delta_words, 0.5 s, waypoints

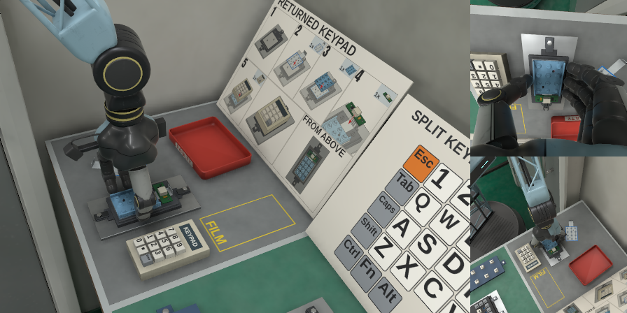R -153 624 638, 0 100 2, -46 -2 89, 61, tips 0 -43 176, 30 41 178, 0 41 178, -30 41 178. Camera 661, 3 64 77, 100 -5 0

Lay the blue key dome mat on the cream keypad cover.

R right 0 close 21t500508499i500494500m500494500r500492499
